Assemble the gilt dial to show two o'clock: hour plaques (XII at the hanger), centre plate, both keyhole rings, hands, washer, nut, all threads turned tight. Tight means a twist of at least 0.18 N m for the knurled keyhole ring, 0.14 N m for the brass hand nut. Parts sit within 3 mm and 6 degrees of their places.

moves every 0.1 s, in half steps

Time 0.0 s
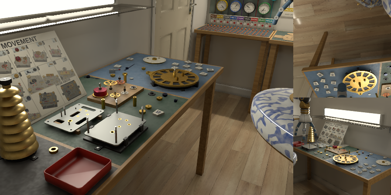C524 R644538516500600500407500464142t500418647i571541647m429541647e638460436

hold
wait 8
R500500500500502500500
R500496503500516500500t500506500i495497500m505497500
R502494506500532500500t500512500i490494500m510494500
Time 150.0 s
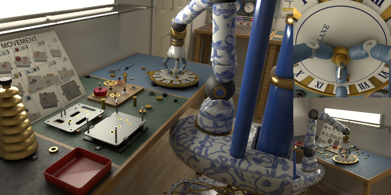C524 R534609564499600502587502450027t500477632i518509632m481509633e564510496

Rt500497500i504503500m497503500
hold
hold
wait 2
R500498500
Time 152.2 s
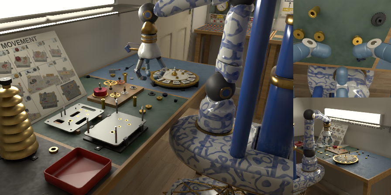C524 R502592503504600500578496562034t500475632i522512632m478512633e578510492

R435494424496444501500
R435496424496444501500
R435496424496442501500
R437496422494442502500
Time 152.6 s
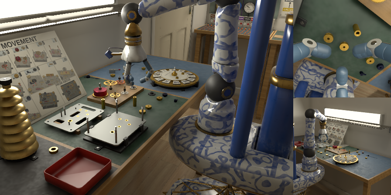C524 R487591485505600500540498592034t500475632i522512632m478512633e564509489

R435498424494442502500
R435500424496442501500
R436502425496442501500
R436502425494442502500
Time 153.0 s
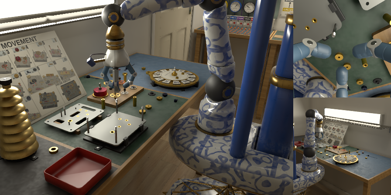C524 R473591468505600499497501600034t500475632i522512632m478512633e550511483

R436504425494442502500e438520461
R437506427497442502500e438524461
R439508426497440502500e435530465
R440510427496440501500
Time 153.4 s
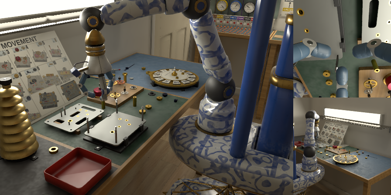C524 R459592452505600499453503588034t500475632i522512632m478512633e535517474

R441514429494440502500
R443518430495440504500
R445520431497440502500
R444524429497438502500
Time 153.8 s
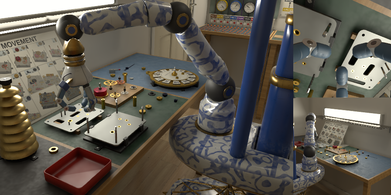C524 R446596436505600499418505557034t500475632i522512632m478512633e521527467

R448532434495438504500
R453536438494438502500
R457540440497436502500
R461546446497434502500
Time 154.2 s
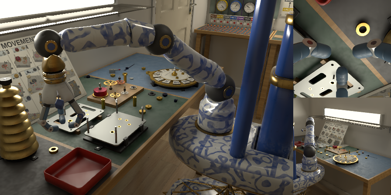C524 R436604422505600499401505511034t500475632i522512632m478512633e507543460

R470544458497440502500
R478542469497450502500
R485534479497460502500
R489524485497472502500
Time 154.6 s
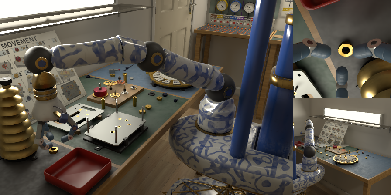C524 R431613416504600499403504475034t500475632i522512632m478512633e501556455

R495514494498484501500
R499504498
hold
hold
R500500500
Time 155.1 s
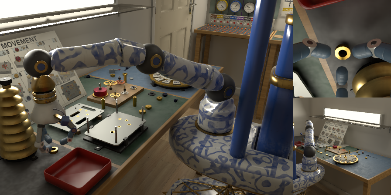C524 R431614415504600498404504471034t500475632i522512632m478512633e500557454

R498504501501500502500
R497508502501500504500
R497510502502500506500
R497510502
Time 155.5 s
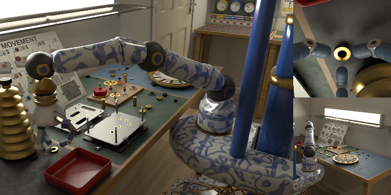C524 R430616416501600500404501471034t500475632i522512632m478512633e501555455

R498510501502500503500
R498510501
R500508500
R500510500
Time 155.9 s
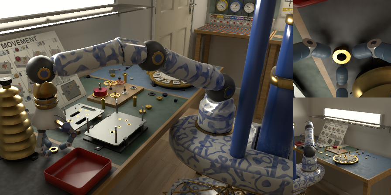C524 R430618416500600500404500471034t500475632i522512632m478512633e501555455

R500508500
R500508500
R500508500
R500508500
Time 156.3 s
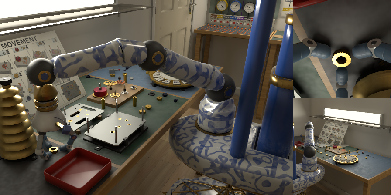C524 R430620416500600500404500471034t500475632i522512632m478512632e501555455

R500500500
R500498500t500500501i500501501
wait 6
R500498500
hold
hold
Rt500503500i498498500m502499500
Rt500505500i496497500m504498500
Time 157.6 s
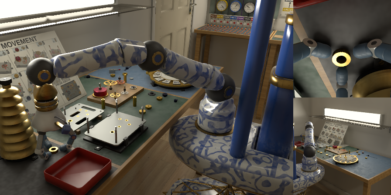C524 R430619416500600500404500471033t500476633i521512633m479512632e501555455

Rt500505500i496497500m504498500
Rt500504500i495498500m504498500
Rt500503500i495498500m504498500
Rt500501500i495497500m502499500
